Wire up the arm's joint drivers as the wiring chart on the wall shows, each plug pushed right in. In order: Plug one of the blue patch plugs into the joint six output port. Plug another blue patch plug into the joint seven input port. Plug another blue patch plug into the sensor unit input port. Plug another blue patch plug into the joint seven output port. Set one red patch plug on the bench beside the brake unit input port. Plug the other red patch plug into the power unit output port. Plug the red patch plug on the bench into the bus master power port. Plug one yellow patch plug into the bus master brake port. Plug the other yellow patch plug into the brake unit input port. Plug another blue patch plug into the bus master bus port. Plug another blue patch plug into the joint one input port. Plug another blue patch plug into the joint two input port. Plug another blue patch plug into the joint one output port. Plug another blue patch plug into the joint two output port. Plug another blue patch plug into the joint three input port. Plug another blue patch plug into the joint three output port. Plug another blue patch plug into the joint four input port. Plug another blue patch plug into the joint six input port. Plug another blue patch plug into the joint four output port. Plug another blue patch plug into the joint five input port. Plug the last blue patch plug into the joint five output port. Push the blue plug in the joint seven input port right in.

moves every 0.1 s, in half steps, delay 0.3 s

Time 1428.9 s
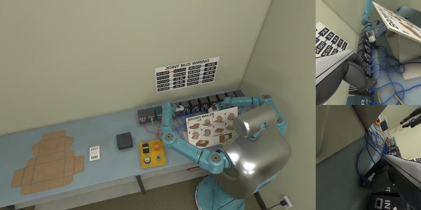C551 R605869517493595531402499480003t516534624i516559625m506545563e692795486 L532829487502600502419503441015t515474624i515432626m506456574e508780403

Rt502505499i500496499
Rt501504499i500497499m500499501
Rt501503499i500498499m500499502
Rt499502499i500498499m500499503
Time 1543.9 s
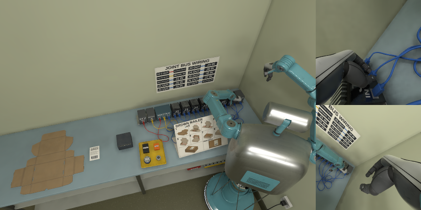C551 R664722477516599500500500600014t515526624i515567626m507543574e706709413 L664862538500598522402504479002t517465624i517442625m507455562e588781490

Lt503469486i505531484
Lt501489496i502511496
Lt500501500i500499500
Lt500501500
Lt499501500i499498500
Lt500501500i500498500
L500500500t499505500i499495500m500500502
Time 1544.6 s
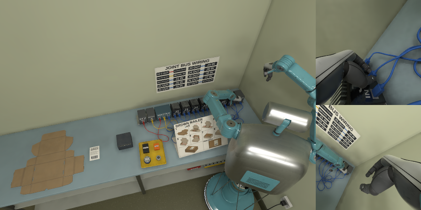C551 R663722477516599500500500600014t515526624i515567626m507543574e706709413 L664862538500598522402504479004t517467624i517441626m507455562e588781490

Lt499507500i499493500
Lt499506500i499495500m500501507
Lt499502500m500503506
Lm500501507
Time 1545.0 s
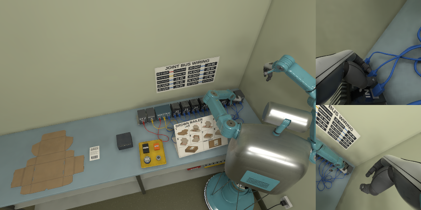C551 R663722477516599500500500600014t515526624i515567626m507543574e706709413 L664862539500598522402504479008t516469624i516438626m507455563e588781490

L500494497m500499504
R500498500 L501486496m500499504
R500494500 L500476493498498499500
R498494499 L497464490497494500500e490464500
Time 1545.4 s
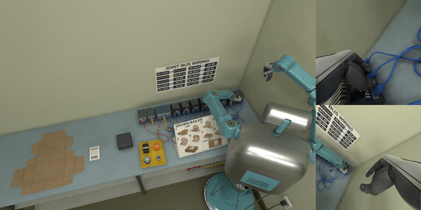C551 R663722477516599500500500600014t515526624i515567626m506543574e706709413 L664862539500598522402504479014t515474624i516432626m507457570e588781490

R498494499 L488448486496486499500e481446499
R498496496501498498500 L478432482494476498500
R496498495 L465420477491462496500
R495500494500498497500 L453412477486450495500
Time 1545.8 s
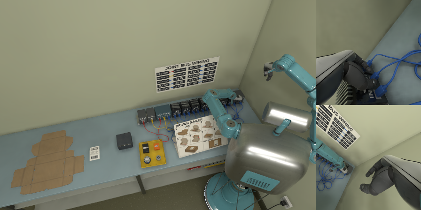C551 R663721477516599500500500600014t515526624i515567626m507543574e705709413 L664857537499598521403504477014t515474624i516432626m507456573e586777490

R493502495 L449406476486444492500
R493504495500500497500 L446406476487442491500
R495504494500500497500 L449414479489446492500
R496504495500498497500 L456428479490454493500
